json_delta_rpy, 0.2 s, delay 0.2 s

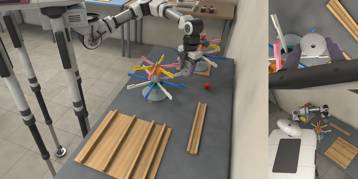R 678 -291 996, 1 -1 -100, 29 -96 1, 57. Base. Camera 206 -1047 1538, 20 77 -61, 97 -26 -1

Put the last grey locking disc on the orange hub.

{"arm": {"position": {"x": -24.0, "y": 25.7, "z": 15.6}, "rotation": {"roll": -0.3, "pitch": 0.1, "yaw": -5.4}, "grip": 0.42}}
